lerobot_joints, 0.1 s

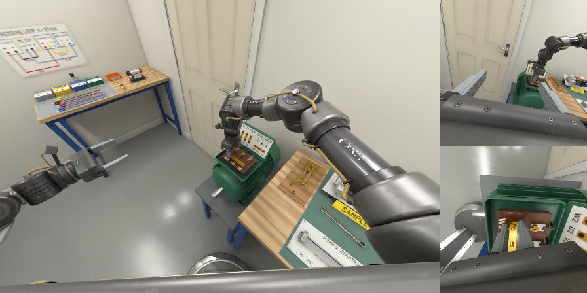R joints 93 -2 -123 59 -62 19 96, 617 -76 72, 0 0 -100, 85 -52 0, 21. L joints -9 50 20 120 -41 13 -119, 490 348 262, 71 -71 -7, -70 -71 5, 110. Torso joints 813. Camera 129 -3 658, 68 -3 -74, -4 -100 0
{"right_j1.pos": 92.5, "right_j2.pos": -1.8, "right_j3.pos": -123.3, "right_j4.pos": 58.6, "right_j5.pos": -61.7, "right_j6.pos": 19.0, "right_j7.pos": 95.9, "right_grip.pos": 19, "left_j1.pos": -9.4, "left_j2.pos": 50.2, "left_j3.pos": 20.0, "left_j4.pos": 120.1, "left_j5.pos": -40.6, "left_j6.pos": 13.5, "left_j7.pos": -119.1, "left_grip.pos": 100, "t1.pos": 812.9}

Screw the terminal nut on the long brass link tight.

{"right_j1.pos": 94.1, "right_j2.pos": -2.7, "right_j3.pos": -128.0, "right_j4.pos": 59.9, "right_j5.pos": -57.6, "right_j6.pos": 21.9, "right_j7.pos": 69.0, "right_grip.pos": 19, "left_j1.pos": -9.4, "left_j2.pos": 50.2, "left_j3.pos": 20.0, "left_j4.pos": 120.0, "left_j5.pos": -40.6, "left_j6.pos": 13.5, "left_j7.pos": -119.1, "left_grip.pos": 100, "t1.pos": 813.1}
